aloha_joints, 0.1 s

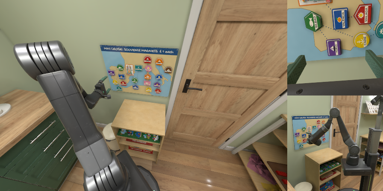R joints 6 38 97 55 -60 55, 601 -257 311, 62 -78 0, 0 1 -100, 109. Torso joints 451. Base. Head -40 40. Camera -103 -55 742, 59 -49 -64, -64 -77 0
[0.111, 0.664, 1.691, 0.961, -1.045, 0.957, 0.99, 0.451, 0.000, 0.000, 0.000, -0.699, 0.694]

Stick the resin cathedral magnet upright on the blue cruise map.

[0.098, 0.667, 1.693, 0.964, -1.051, 0.953, 0.99, 0.451, 0.000, 0.000, 0.000, -0.698, 0.694]
